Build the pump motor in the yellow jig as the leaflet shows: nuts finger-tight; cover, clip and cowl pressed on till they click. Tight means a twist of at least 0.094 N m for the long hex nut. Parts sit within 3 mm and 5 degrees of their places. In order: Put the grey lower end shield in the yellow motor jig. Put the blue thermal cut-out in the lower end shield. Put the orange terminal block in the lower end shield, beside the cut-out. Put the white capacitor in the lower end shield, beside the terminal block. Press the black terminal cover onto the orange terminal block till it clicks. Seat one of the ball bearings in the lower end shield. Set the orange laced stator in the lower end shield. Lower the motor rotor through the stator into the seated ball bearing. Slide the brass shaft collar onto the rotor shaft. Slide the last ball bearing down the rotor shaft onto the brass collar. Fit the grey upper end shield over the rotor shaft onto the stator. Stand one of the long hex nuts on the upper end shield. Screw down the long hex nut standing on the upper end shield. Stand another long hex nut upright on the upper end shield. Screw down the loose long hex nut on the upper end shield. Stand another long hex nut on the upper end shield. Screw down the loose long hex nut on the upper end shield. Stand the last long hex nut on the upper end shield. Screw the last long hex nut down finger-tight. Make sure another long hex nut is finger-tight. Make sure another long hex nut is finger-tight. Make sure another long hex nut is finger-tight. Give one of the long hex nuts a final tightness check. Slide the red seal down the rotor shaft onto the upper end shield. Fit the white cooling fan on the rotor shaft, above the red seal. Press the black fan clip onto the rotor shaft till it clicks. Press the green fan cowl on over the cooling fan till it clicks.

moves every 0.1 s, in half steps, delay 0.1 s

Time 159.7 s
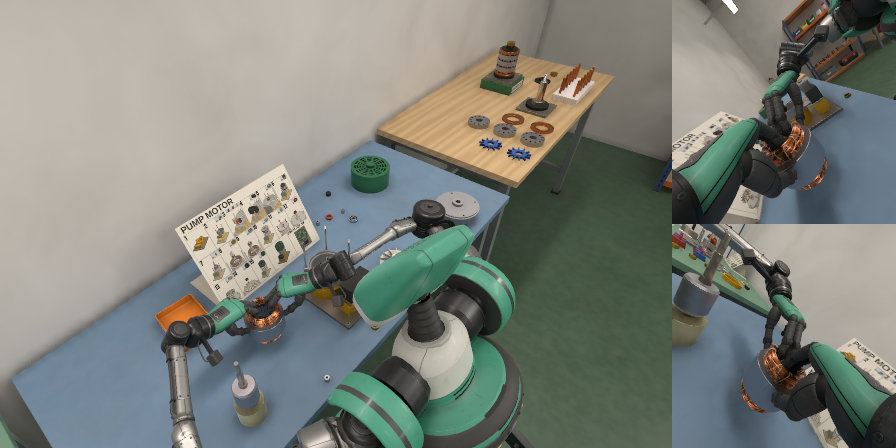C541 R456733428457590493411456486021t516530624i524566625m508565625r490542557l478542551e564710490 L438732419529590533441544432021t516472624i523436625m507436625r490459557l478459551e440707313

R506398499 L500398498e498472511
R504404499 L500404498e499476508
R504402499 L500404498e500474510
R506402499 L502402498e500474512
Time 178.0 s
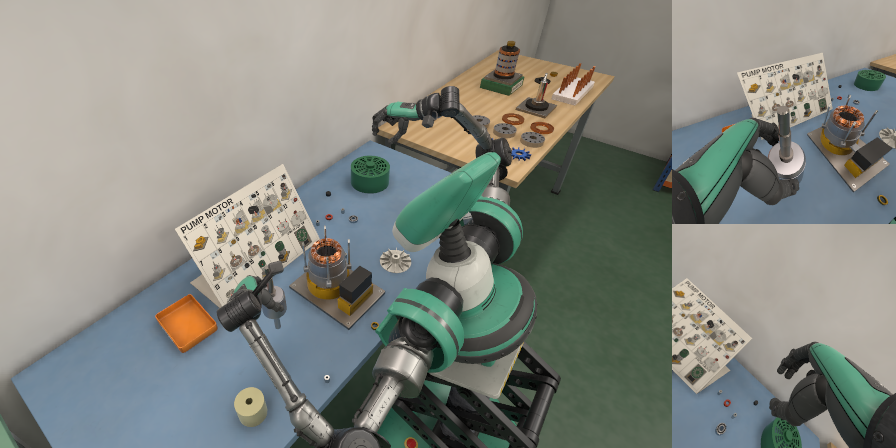C541 R533663534462591518419458540037t515521624i524573625m506573626r490540566l479539560e625690545 L459697413541585533564499423051t513484624i524419625m505418625r490458556l478459551e500705325

L546456596500492502500
L546456596500492502500
L546456596502492500500
L546456596502492500500
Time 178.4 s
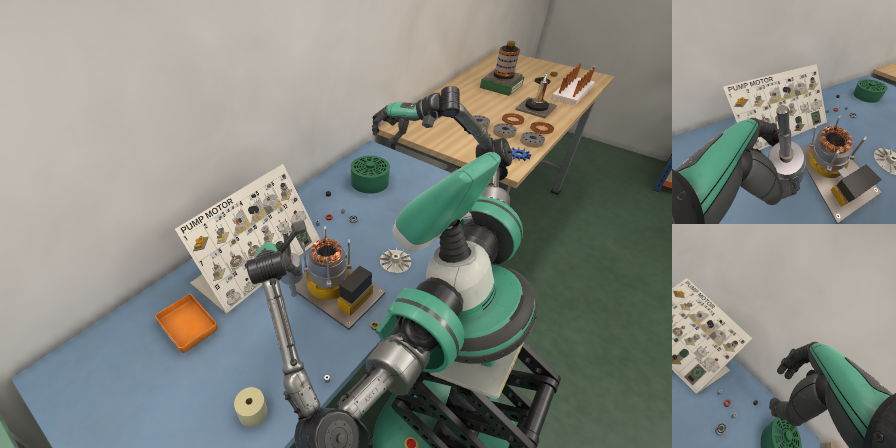C541 R533663534462591518419458540037t515521624i524573625m506573626r490540566l479539560e625690545 L468690433539585535568500426051t514485624i523419625m505419625r490457556l478459551e489701334

L546456596502492500500e451460571
L546454596502492500500e454452578
L546454596500492500500e460450581
L546468596500494500500
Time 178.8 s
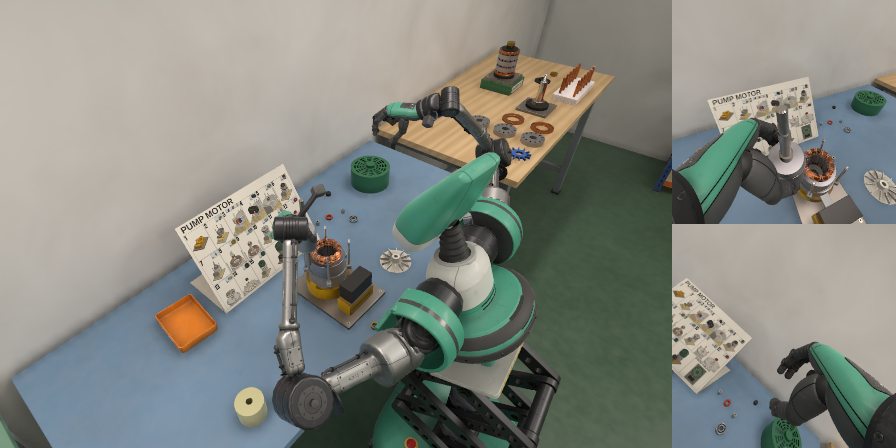C541 R533663534462591518419458540037t515521624i524573625m506573626r490540566l479539560e624690545 L477683453537585538572500430051t515485624i523419625m505419625r490457556l478459551e478693349

L543488592500492502500
L536524573
L523566541502496500500
L508594511
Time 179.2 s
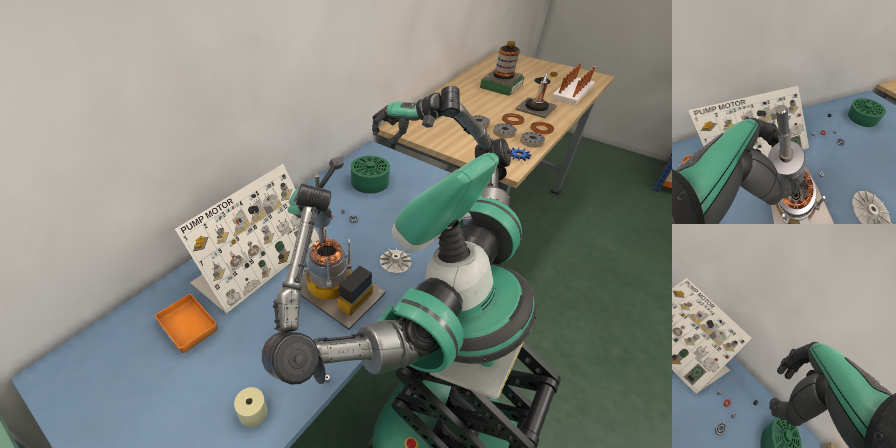C541 R533663535462591518419458540037t515521624i524573625m506573626r490540566l479539560e624691545 L486682472535585539575500433051t515485624i523419625m505419625r490457556l478459551e473686365

L499596496e502536465
L499576494
L501554496
L502530498
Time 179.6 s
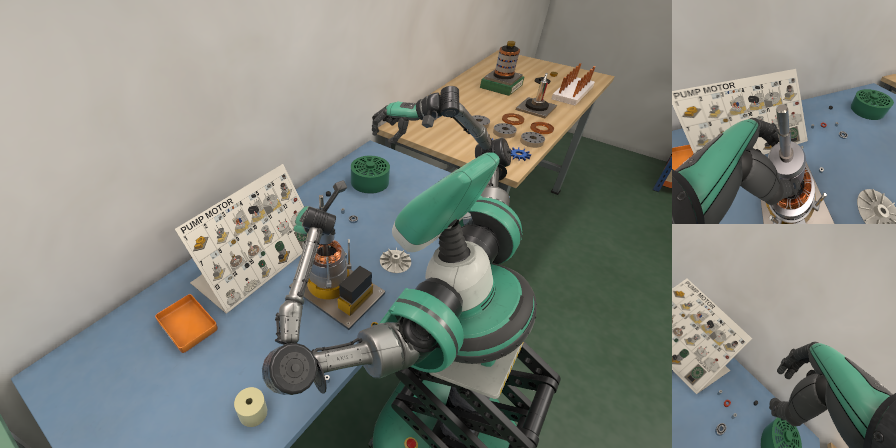C541 R533663534462591518419458540037t515521624i524573625m506573626r490540566l479539560e624690545 L487701474535585539575500434051t515485624i523419625m505419625r490457556l478459551e472692360

hold
L501494496
hold
hold
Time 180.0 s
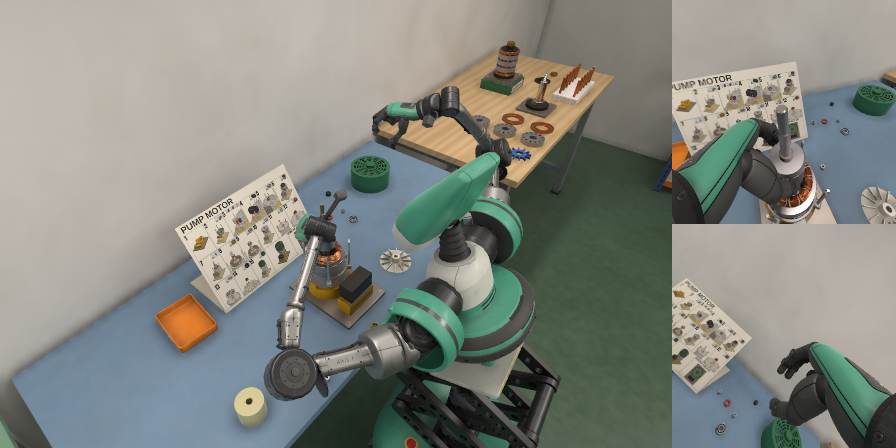C541 R533663535462591518419458540037t515521624i524573625m506573626r490540566l479539560e624690545 L487706474535585539575500434051t515485624i523419625m505419625r490457556l478459551e473695359

hold
hold
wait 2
L502488498t505455484m501523494
hold
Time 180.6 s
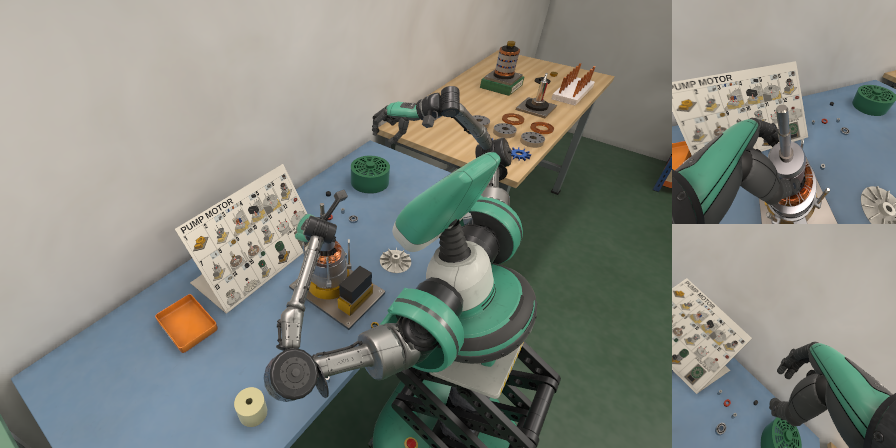C541 R533663534462591518419458540037t515521624i524573625m506573626r490540566l479539560e624690545 L487706474535585539575500434051t515485624i523419625m505419625r490457556l478459551e473695359

hold
hold
hold
L504496497
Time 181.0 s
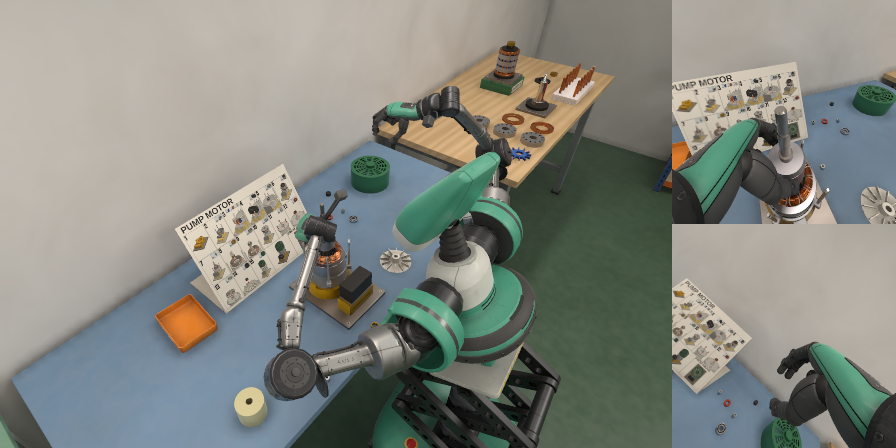C541 R533663534462591518419458540037t515521624i524573625m506573626r490540566l479539560e624690545 L487706474535585539575500434051t514485624i523419625m505418625r490457556l478459551e473694359

L506500497
L503504495
L501502496
L500502498
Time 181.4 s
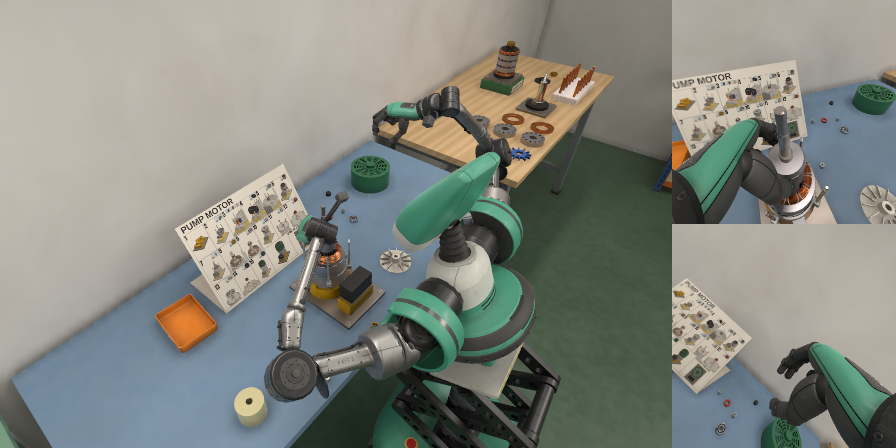C541 R533663535462591518419458540037t515521624i524573625m506573626r490540566l479539560e624690545 L487707474535585539575500434051t514485624i523419625m505418625r490457556l478459551e473695359

L502502498
L502504498
L502504498
L500502498
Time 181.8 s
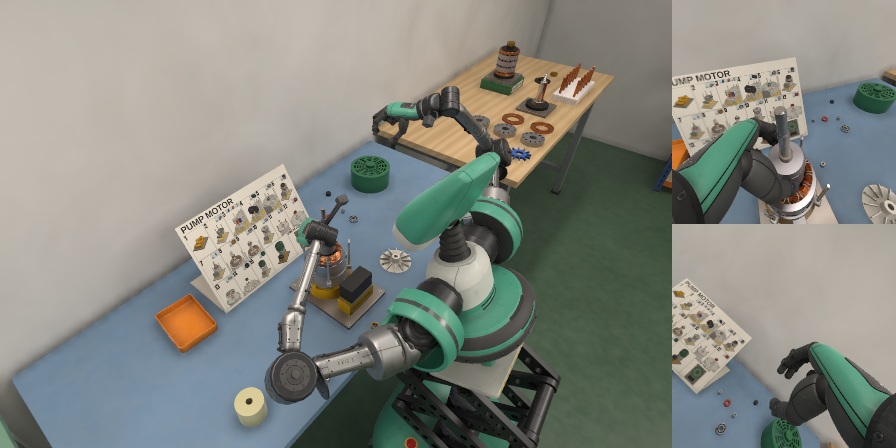C541 R533663535462591518419458540037t515521624i524573625m506573626r490540566l479539560e624690545 L487710474535585539575500434051t513485624i523419625m505418625r490457556l478459551e473696358

L500502498
L501502496
L501504496
L502502498
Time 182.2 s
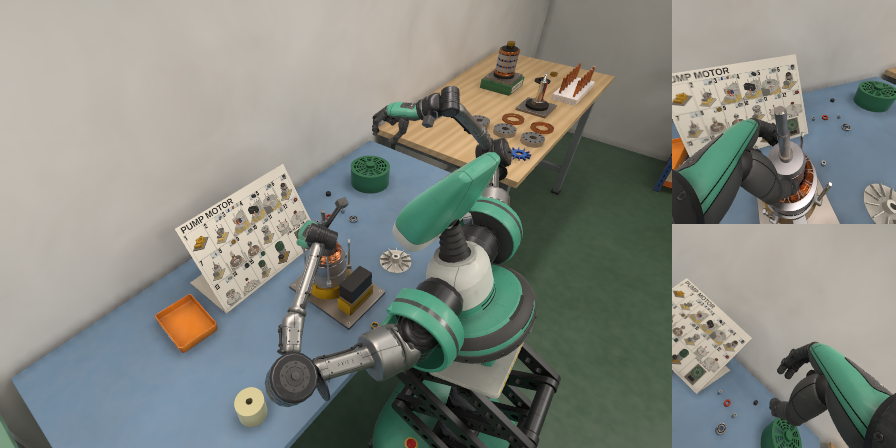C541 R533663535462591518419458540037t515521624i524573625m506573626r490540566l479539560e624690545 L487712474535585539575500434051t513485624i523419625m505418625r490457556l478459551e473697358

L502502498
L502502498
L502504498
L502502498t508455484m501524493
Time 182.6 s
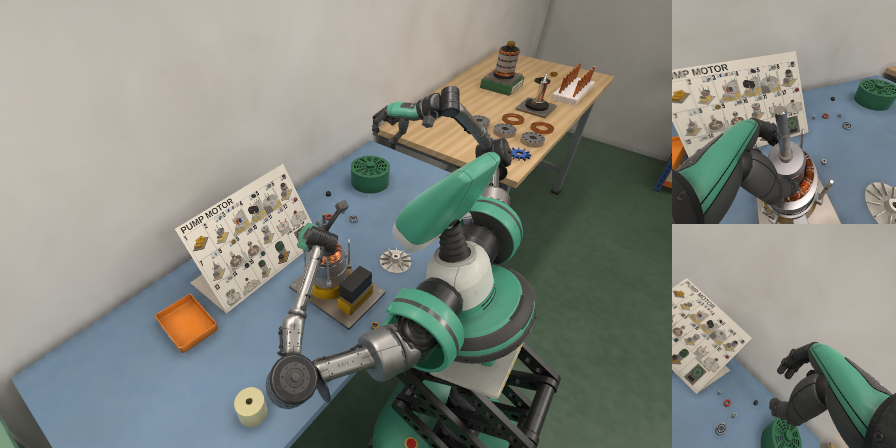C541 R533663535462591518419458540037t515521624i524573625m506573626r490540566l479539560e624690545 L487714474535585539575500434051t513485624i523419625m505418625r490457556l478459551e473698357

L502502498
L500502498
L500502498
L499500496
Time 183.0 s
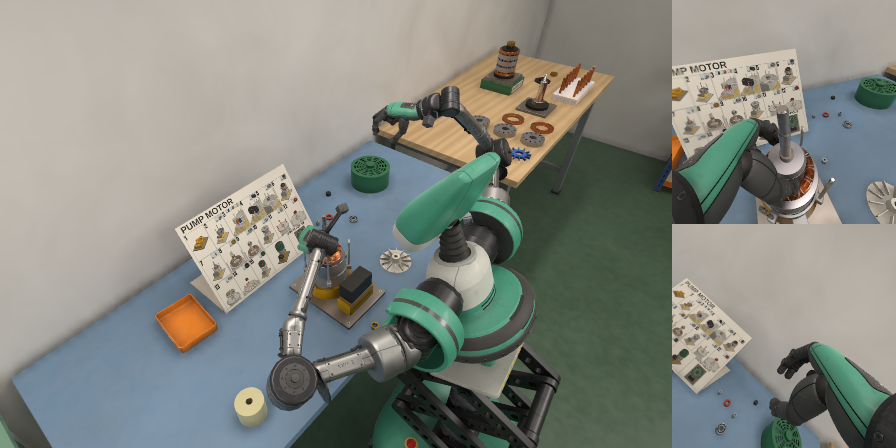C541 R533663534462591518419458540037t515521624i524573625m506573626r490540566l479539560e624690545 L487716474535585540575500434051t515485624i524419625m506419625r490457556l478459551e473698357

hold
L500492498500500500500
hold
hold
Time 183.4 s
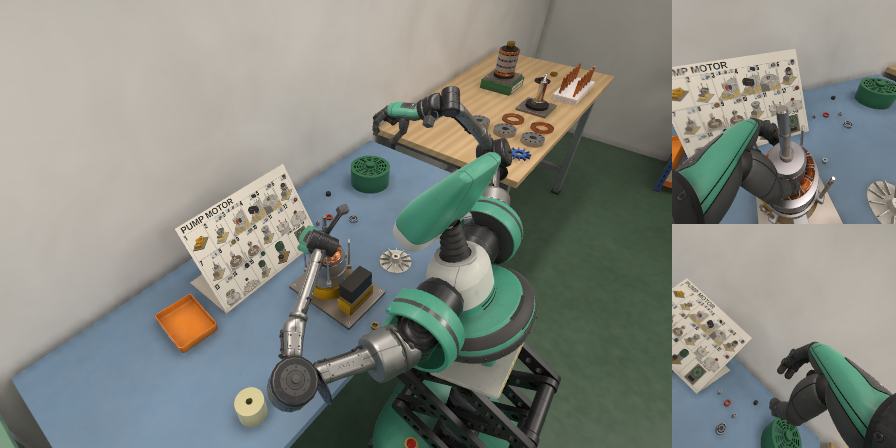C541 R533663534462591518419458540037t515521624i524573625m506573626r490540566l479539560e625690545 L487717473535585540575500434051t515485624i524419625m507419625r490457556l478459551e473699356

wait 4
Rt500497501i499504501m500497498
Rt500488502i498515502m499483488
Rt500477501i496524501m499475472
Rt500472499i493526498m500476457
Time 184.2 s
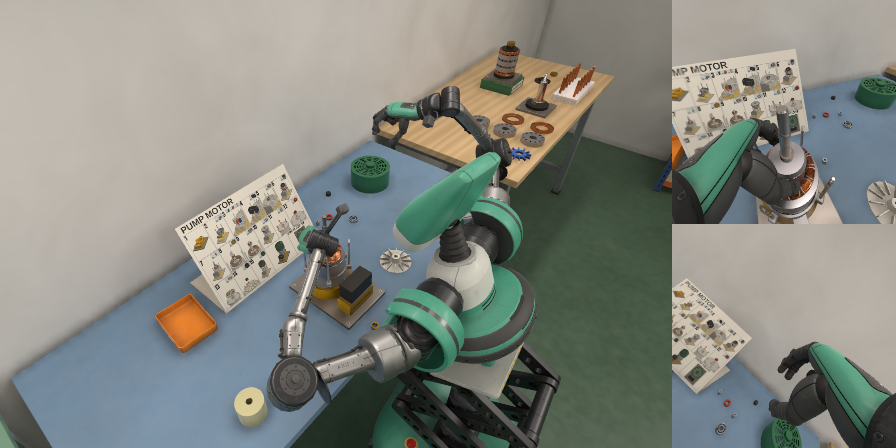C541 R533663534462591518419458540041t515517625i523578627m506567622r490540566l479539560e624690545 L487716474535585540575500434051t515485624i524420625m507419625r490457556l478459551e473699356

Rt501478497i494518496m501487463
Ri496509497
Rt500496499m500500492
hold
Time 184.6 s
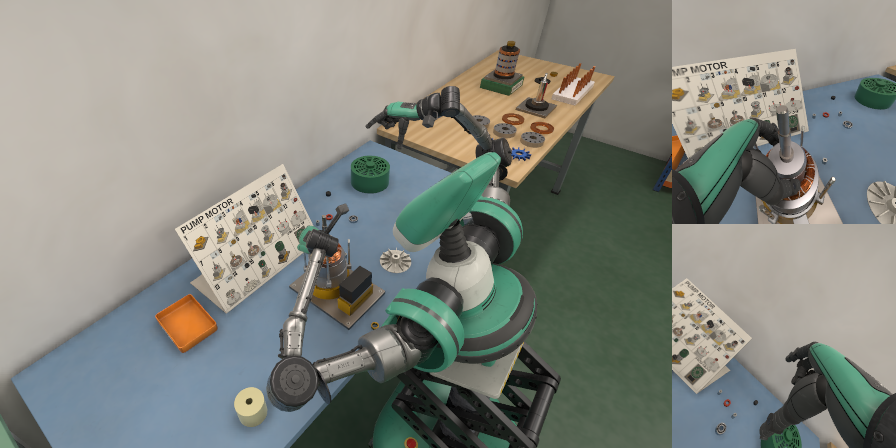C541 R533663534462591518419458540070t515489623i516604624m506543577r490540566l479539560e624690545 L487716474535585540575500434051t515485624i524420625m507419625r490457556l478459551e473699356

hold
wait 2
R494504489494498501500t500506502i499490502
R482510477486494500500t500511502i499484502
R470518462476490500500t500513501i500484501
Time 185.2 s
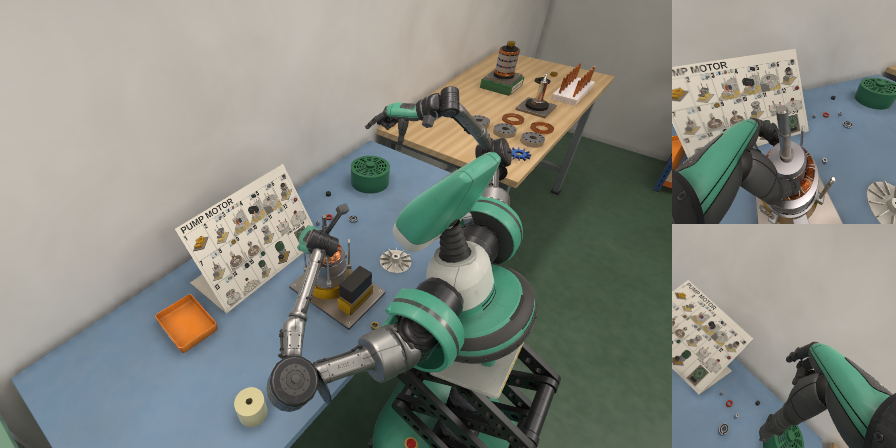C541 R532663533461591515418458540067t515490624i515600625m506544575r490540566l479539560e624690545 L487716474535585540575500434051t515485624i524420625m507419625r490457556l478459551e473699356

R460524452470490501500t500511500i500489500
R453530445464488502500t500509500i500490500
R450532441462488502500t500510500i500488500
R450532439462488502500t500511500i500489500
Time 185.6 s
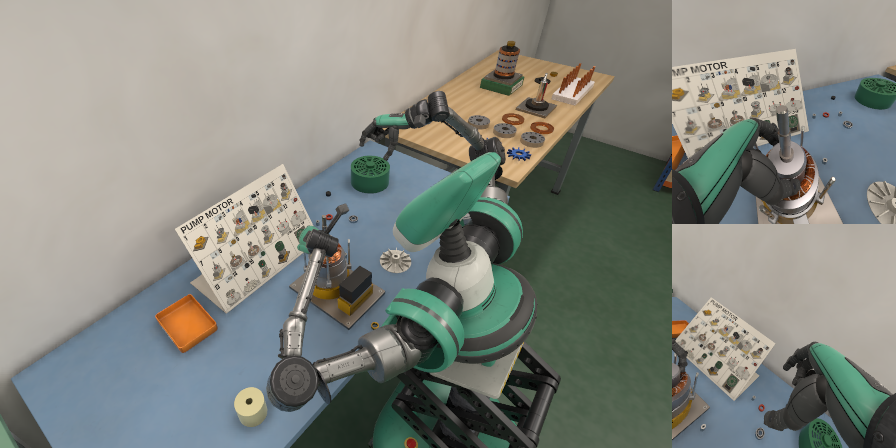C541 R523669522461592492415468542044t515505625i515583626m506544575r490540566l479539560e620691546 L487716474535585540575500434051t515485624i524420625m507419625r490457556l478459551e473699356

R450532439462490502500t500510500i500488500
R450532439460490502500t500509500i500495500e476508504
R450534441460492502500t500509500i500494500
R452534441460494502500t500509500
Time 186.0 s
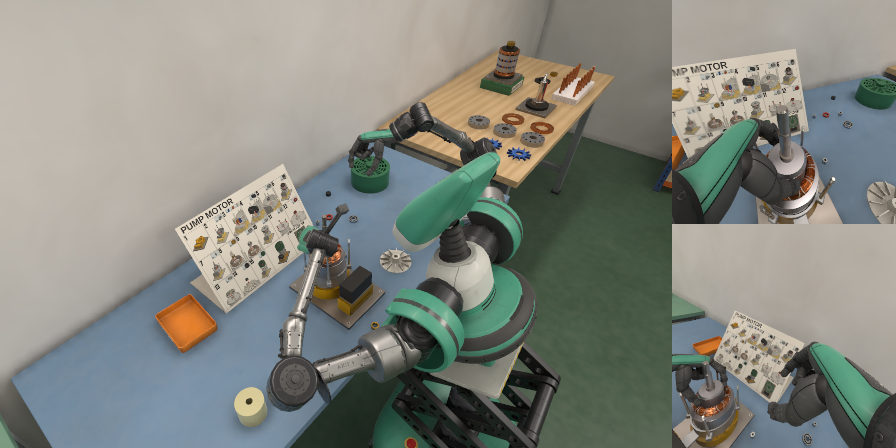C541 R512676509462585464412479543026t515517625i515572626m506544574r490540566l479539560e614693548 L487716474535585540575500434051t515485624i524420625m507419625r490457556l478459551e473699356

R450534439460494502500t500503499i500492499m500500499l500500499
R450534439458494503500t501516496i502481495m500500497r500500497l501501498
R450536439458496503500t500501500i500499500m500499500r499500500l501500500
R454534443462498504500t500500501i499506501m500500501r500500501l500500501
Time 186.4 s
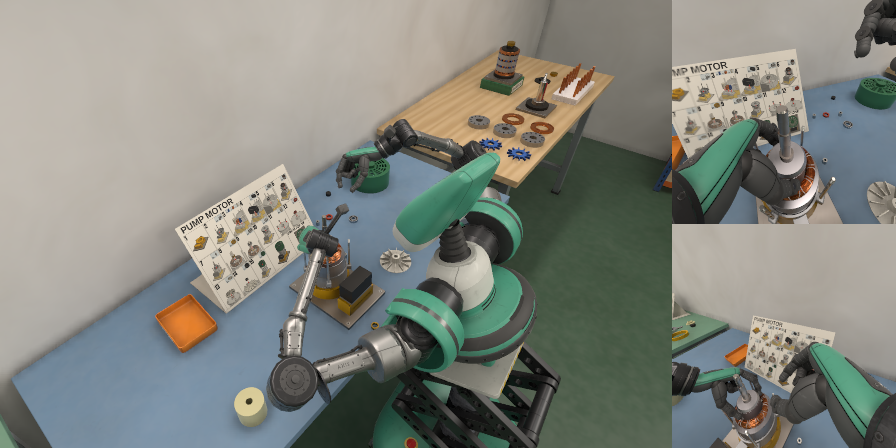C541 R502683496463571440411491544007t515529623i516558623m506544573r490540565l479539559e607696549 L487716474535585540575500434051t515485624i524420625m507419625r490457556l478459551e473699357

R459530448466500503500l500500501
R469522460474500502500
R479514471482500501500e486506500
R492506485490500502500
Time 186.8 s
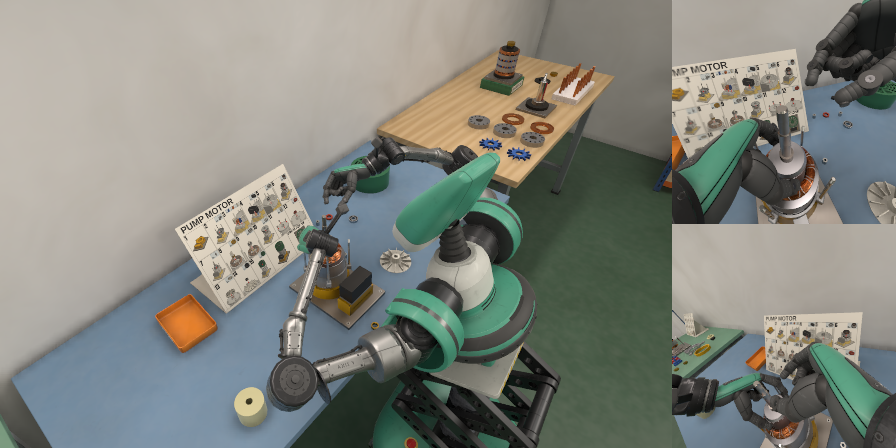C541 R494688486463555426410499545016t515525625i515568625m506544574r490540566l479539560e601701550 L487716474535585540575500434051t515485624i524420625m507419625r490457556l478459551e473699357

R499502494
R502500500
hold
hold
hold
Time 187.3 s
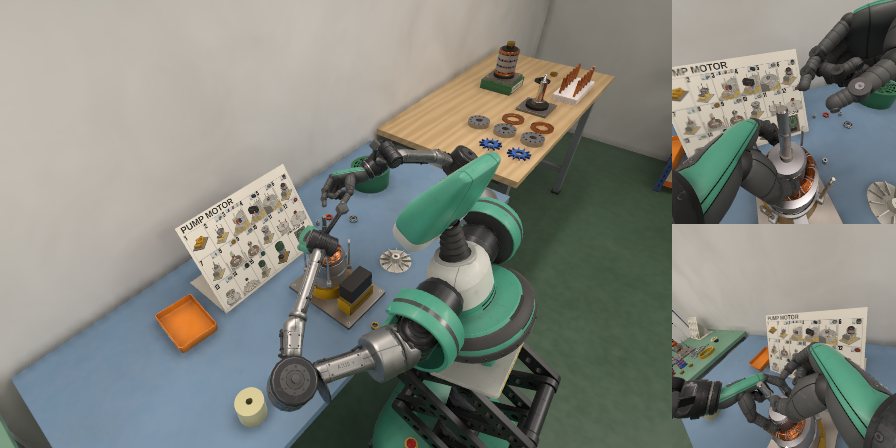C541 R493688485462553424411500545016t515525625i515568625m506544574r490540566l479539560e600701550 L487716474535585540575500434051t515485624i524420625m507419625r490457556l478459551e473699356

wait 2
R504496499
hold
Lt508454483m499523493
hold
R499500496
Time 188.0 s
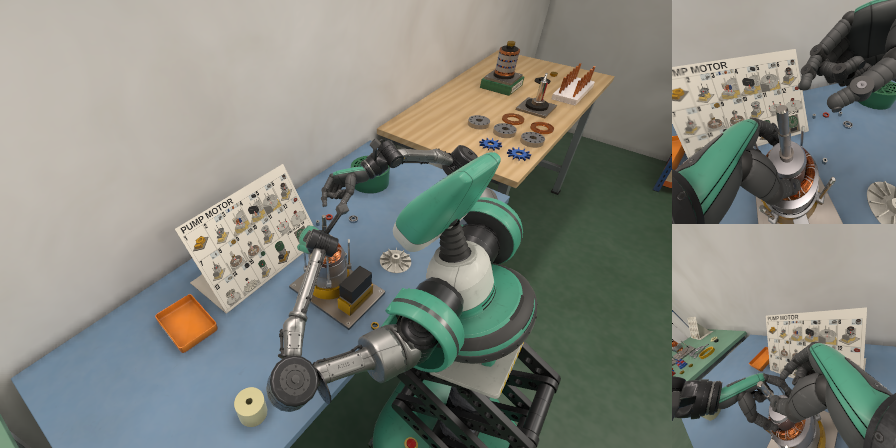C541 R493688485462553424411500545016t515525625i515568625m506544574r490540566l479539560e601701550 L487716474535585540575500434051t516485624i524419625m506419625r490457556l478459551e473699356

R493508483
R489516469
R486522464
R486522466 Lt505455483
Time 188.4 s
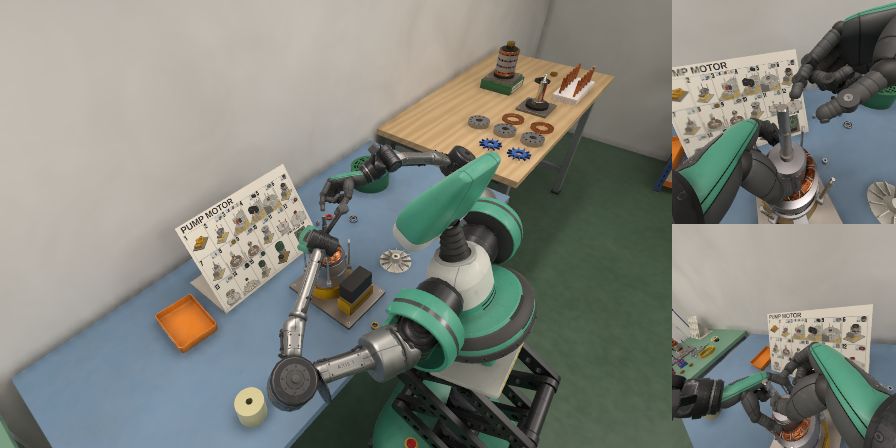C541 R491690481462553424410500545016t515525625i515568625m506544574r490540566l479539560e598701549 L487716474535585540575500434051t517485624i523419625m506419625r490457556l478459551e473699356

R487518470
R490516473
R495508483
R499502492
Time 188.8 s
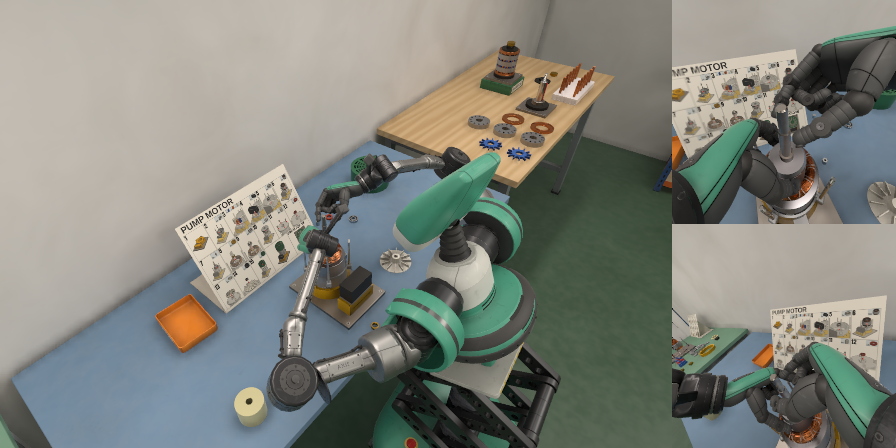C541 R488695475462553424410500545016t515525625i515568625m506544574r490540566l479539560e593701549 L487716474535585540575500434051t516485624i523419625m506419625r490457556l478459551e473699356

hold
hold
Rt500507500i500495500
hold
Rt500507500i500495500
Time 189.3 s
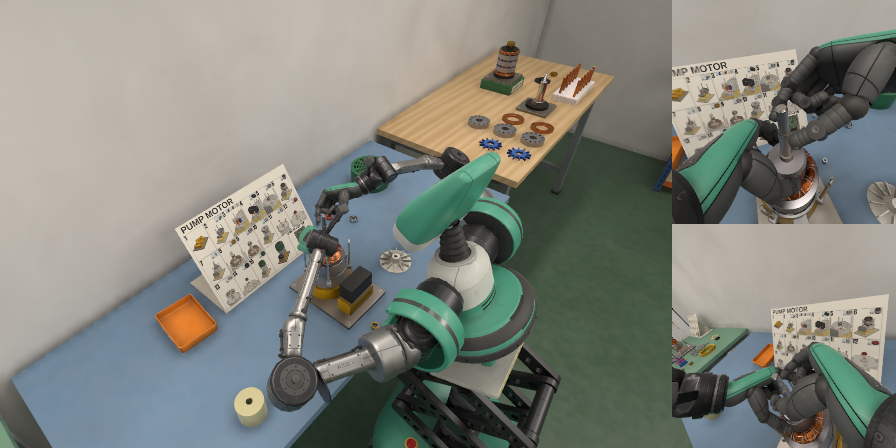C541 R488695475462553424411500545012t515528625i515566626m506544574r490540566l479539560e593702549 L487716474535585540575500434051t516485624i523419625m506419625r490457556l478459551e473699356

Rt500506500i501494500 Lt505455483
Rt500505500i501495500
Rt500505500i501494500
Rt500506500i500499500
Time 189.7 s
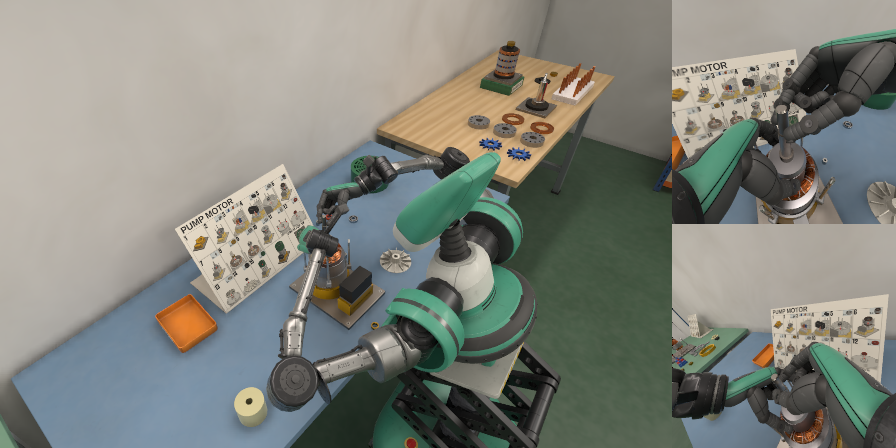C541 R488695475462553424411500545002t515535625i516561626m506544574r490540566l479539560e593702549 L487716474535585540575500434051t515485624i523420625m506419625r490457556l478459551e473699356

Rt500502499i500497499
Rt502517493i503482493m500500498r500500498l500500499
Rt503531484i506467483m500500497r500500497l500500497
Rt506541475i509459474m500500497l501500497
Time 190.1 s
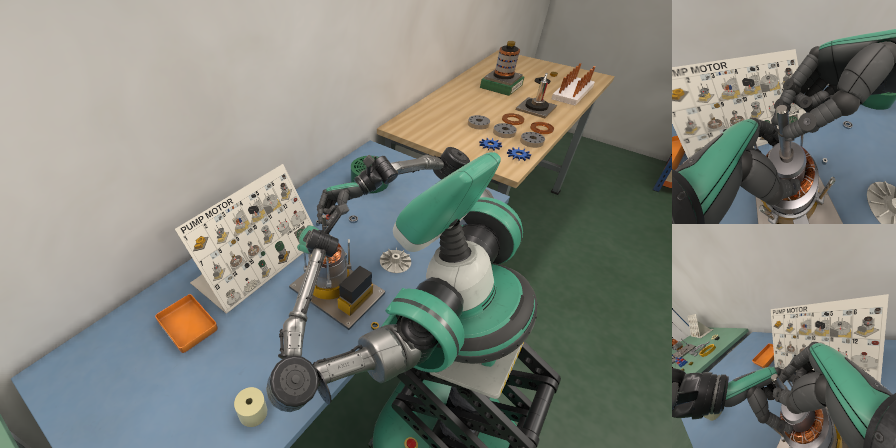C541 R488695475462553424411500545000t515537624i516559626m506544573r490540565l479539559e593702549 L487716474535585540575500434051t515485624i523420625m506419625r490457556l478459551e473699356

Rt506540476m500500497r500500497
Rt506539477m500500497r500500497l501501498
Ri509459474m500500497l500500498
Rm500500497r500500497l500500498
Rm500500497r500500497l500500498
hold
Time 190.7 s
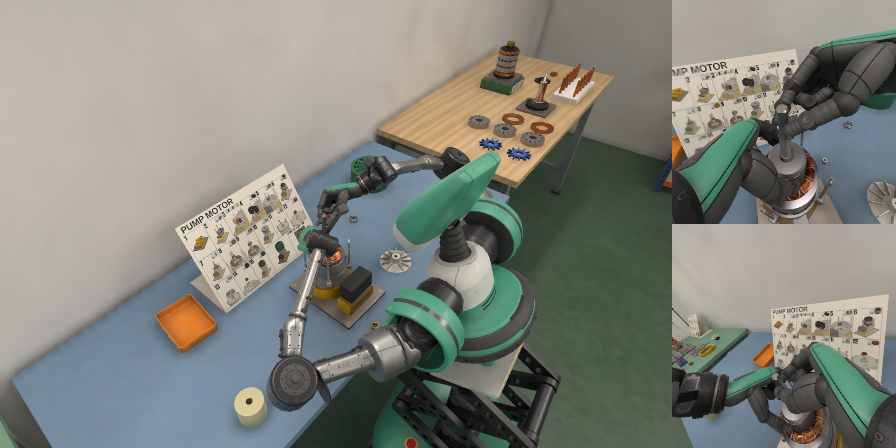C541 R488695475462553424411500545000t515539624i516559625m506544568r490540561l479539555e593702549 L487716474535585540575500434051t515485624i523419625m506419625r490457556l478459551e473698356

Rm500500497r500501497l500501498 L502500500t502476495i499512499m500512498
Lt500501500i500501500m500501500
Li500499500m500499500
Rm500501498r499501499l500501499 Lt500501500i500498500m500498500
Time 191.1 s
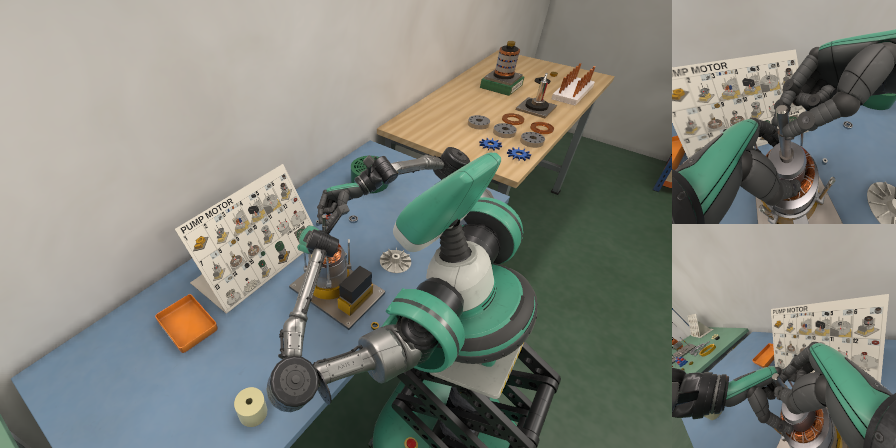C541 R488695474462553424411500545000t514539624i516559625m506544565r490541557l479540552e593702549 L487716474534585540575501434053t515487624i523419626m506419625r490457556l478459551e473699356

Lt501501500i500498500m500497500
Lt500501500i500497500m500496501
Rr500501499l500501499 Lt501509499i500492500m500490500r500501504l500501503
Lt500512500i500488500m500483500
Lt500509500i500492500m501481500r500502507l501502506
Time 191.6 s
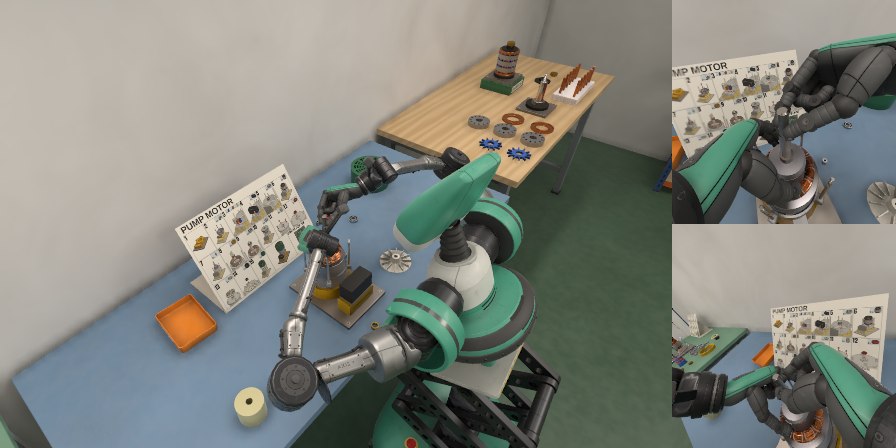C541 R488695475462553424411500545000t514539623i516559625m506545563r490542556l478542551e593702549 L488716474535585540575501434060t515490624i523414626m506417625r490457556l478459551e473699356

Lt500503500i500498499m501484499l501501503
Li500502500m500498500r500499503
Lt500499500i500502500m500507500r500500502l500500502
R504502499t509538478r500501500 Lm500510501r500500502
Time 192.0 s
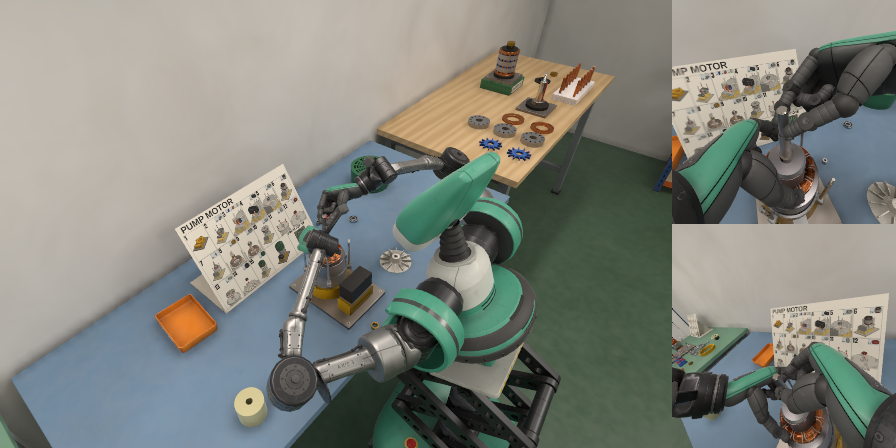C541 R488695475462553424411500545000t513539623i516559625m506545563r490542556l478542551e593702549 L487717474535585540575500434081t515498624i523407625m507398625r490459563l479461556e473699357

R502514500 Lm500508500r500501503
R502526500 L499492496l500500502
R502536498 L492482491
R502548498 L486470486l501500501
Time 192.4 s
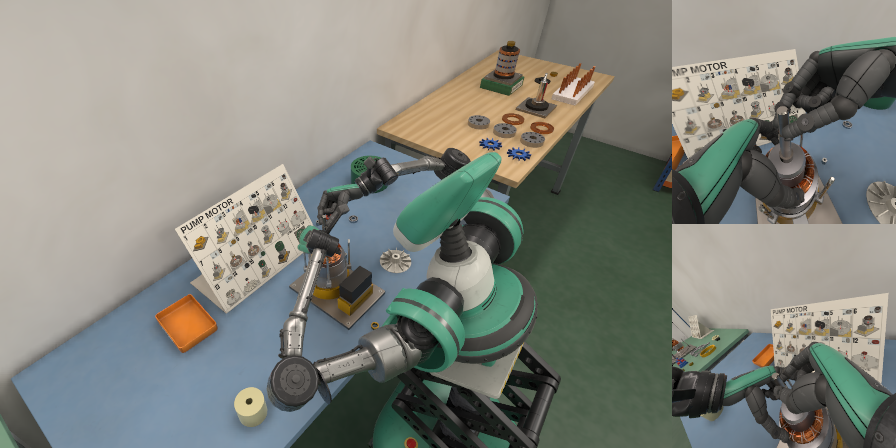C541 R488696475461552424411499545000t517539624i516559625m506545563r490543556l478542551e593703549 L488716473535585540575500434075t515498624i523408625m506408625r490459566l478461558e473698356

R500528498 L483458482
R503526508t506535479i507468479 L484450478
R506528511t505535478 L485452482
R506518511i507468478 L486458486
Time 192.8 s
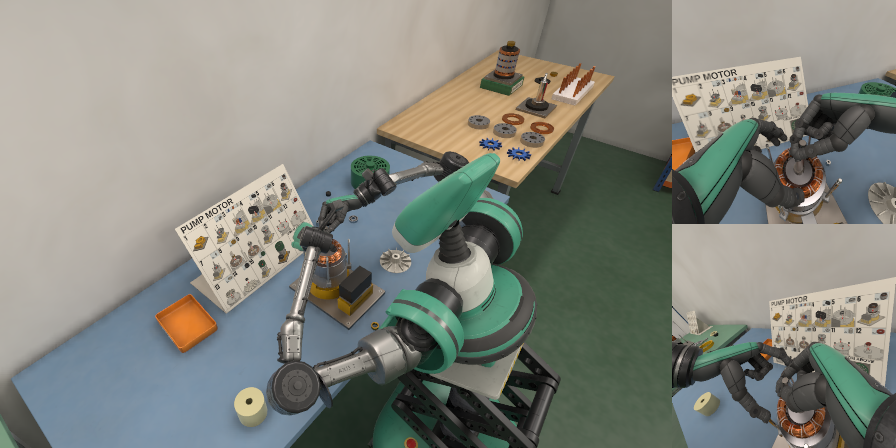C541 R488705473463553424410500544000t515544622i517551623m506545563r490543556l478542551e594706549 L484709469535585540575500434075t515498624i523408625m506409625r490459566l479461559e474697354

R504516512 L488468488
L493480493
Ri507466477 L498490500
L501496504
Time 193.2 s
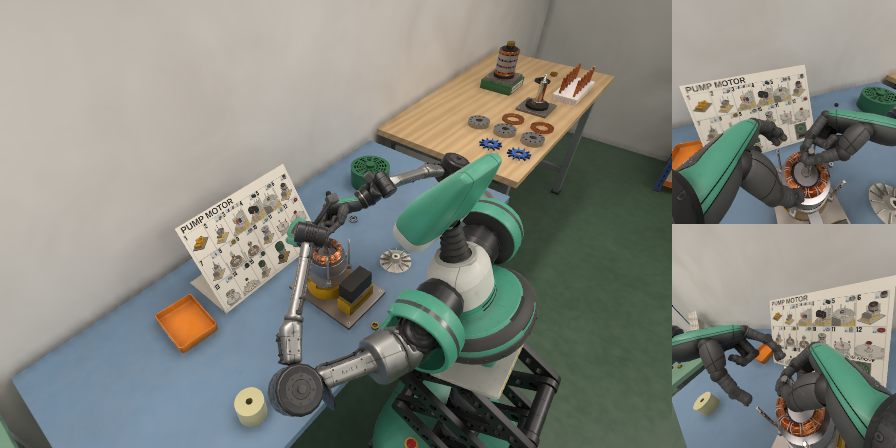C541 R488706473462552424410499544000t517545622i518552623m506545563r490543556l478542551e594707549 L481702466535585540575500434075t515498624i523408625m506409625r490459566l479461559e475696353

hold
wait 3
Rt504533479 L501500508
L502500510
hold
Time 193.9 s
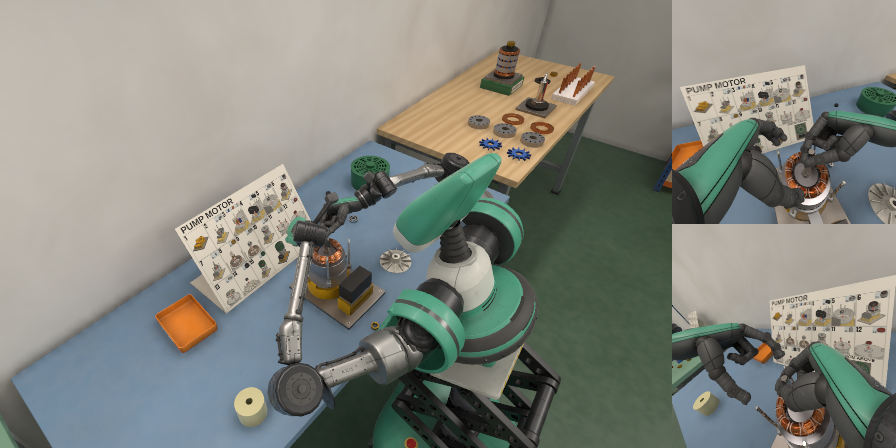C541 R488706473462553424410499544000t517545622i518552623m506545563r490543556l478542551e594707549 L481702466535585540575500434075t515498624i523408625m506409625r490459566l479461559e475696353

hold
hold
R501500504500500500500
hold
hold
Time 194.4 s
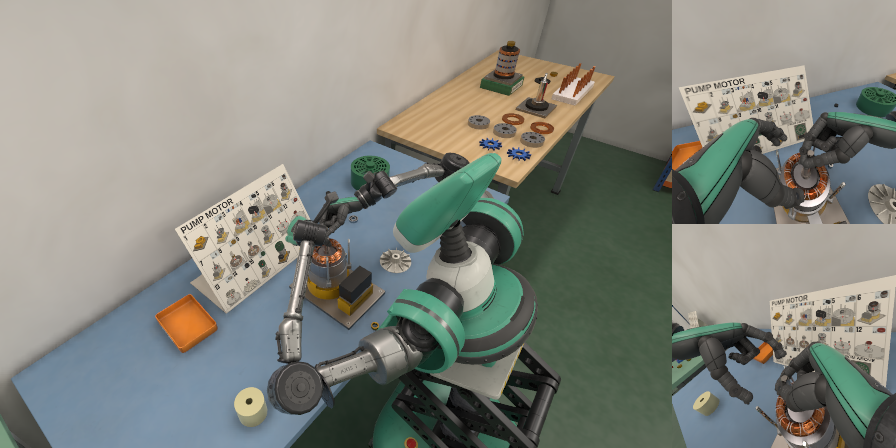C541 R488706473462553424410499544000t517545622i517552623m506545563r490543556l478542551e594707549 L481702467535585540575500434075t515498624i523408625m506409625r490459566l479461559e475696354

hold
R502500500500500500500
hold
R500500502
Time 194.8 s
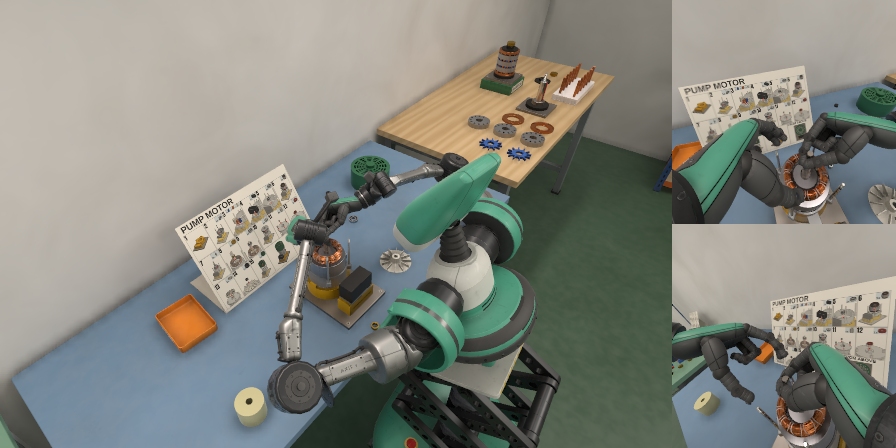C541 R488705472462552424410498543000t515545622i517552624m506545563r490543556l478542551e593707549 L481702467535585540575500434075t515498624i523408625m506409625r490459566l479461559e475696354

Rt506532479i508467477 L500500500
Rt506531478
R502500500500500500500i508468478
Rt506530479i508469478
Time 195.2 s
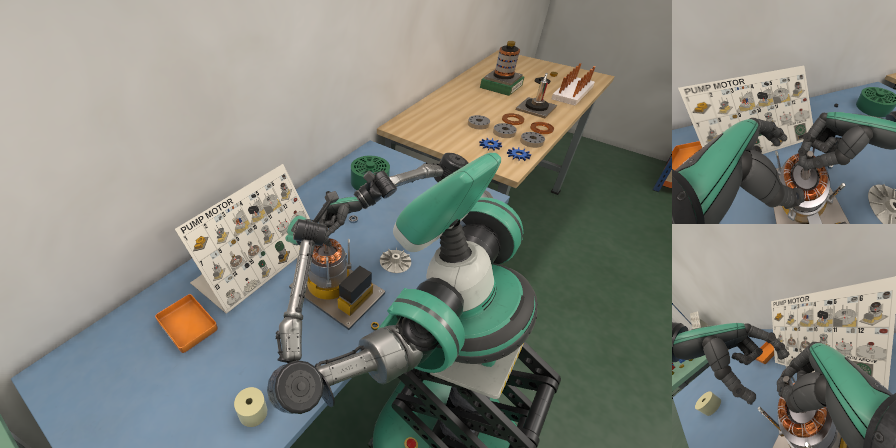C541 R488705472462552423410498543000t514546621i517552623m506545563r490543556l478542551e593707549 L481702467535585540575500434075t515498624i523408625m506409625r490459566l479461559e475696354

Rt507529479
Rt507528480i508470479
Rt506524483i508474483
Rt502508493i504491496
Rt499494499i501507503
Rt499493499i501508503
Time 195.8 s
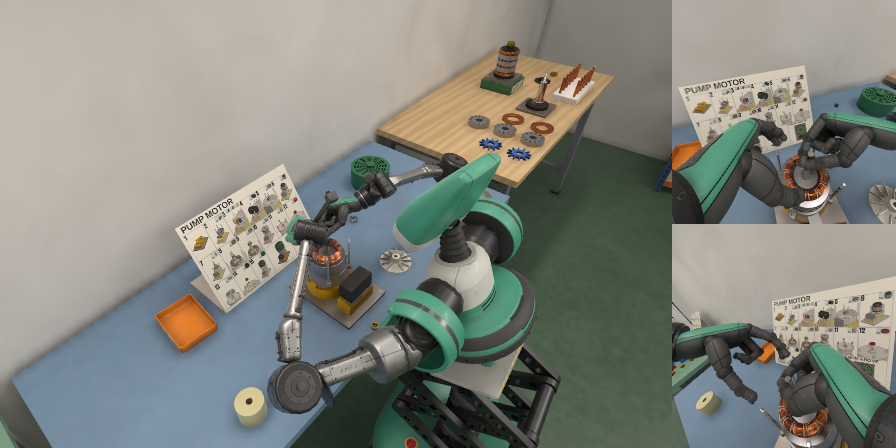C541 R488705472462552423410498543000t512545619i518552623m506545563r490543556l478542551e593707549 L481702467535585540575500434075t515498624i523408625m506409625r490459566l479461559e475696354

R501500504t498492500i498509503
Rt499495500i499505500
Rt500491503i498507500m500499504r500499502l500499501
Rt502487504i498511500m500498507r500500504l501498505
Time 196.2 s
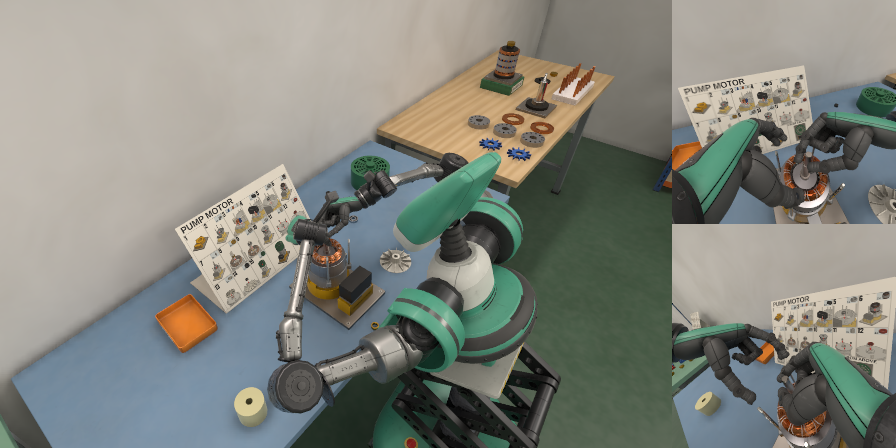C541 R488705472462552423410498543001t511537618i518560626m506545563r490543556l478542551e593707549 L481702468535585540575500434075t515498624i523408625m506409625r490459566l479461559e475696354

Rt503488505i498509501m500498508r500499504l501497505
Rt503492503m500500506r500498506l501498505
Rm500500504r500498505l500500503
Rt501499501i499500500r500500503l500500503
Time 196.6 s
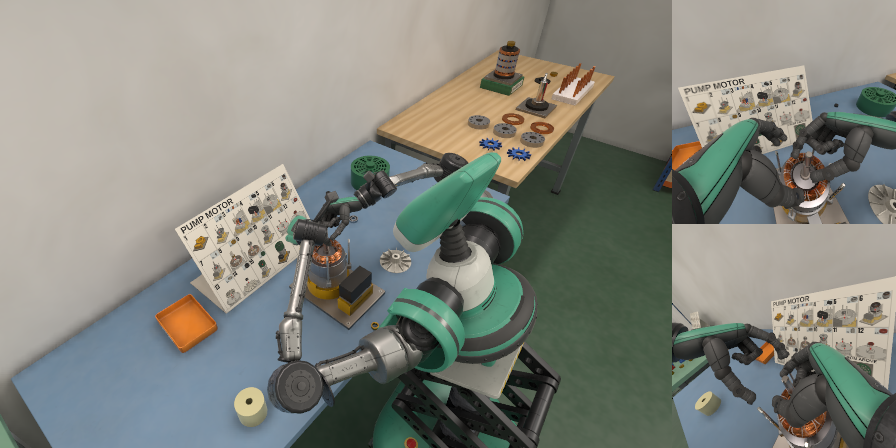C541 R488705472462552423410498543018t514524623i516570626m506543571r490542561l479539556e593707549 L481702467535585540575500434075t515498624i523408625m506409625r490459566l479461559e475696354

Rm500500502r500500502
R506500513500502498500r500500502
R513502532499504496500l501500501
R517494544
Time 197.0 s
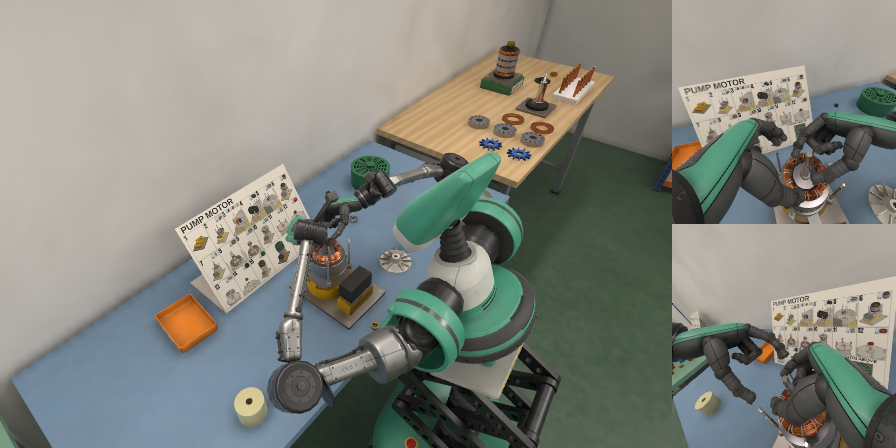C541 R488705473462552424410499544019t515523624i515571626m506543574r490541565l478539559e594707549 L481702467535585540575500434075t515498624i523408625m506409625r490459566l479461559e475696354

R519482542
R518478534t501501501
R514482524
R508488515t500501500
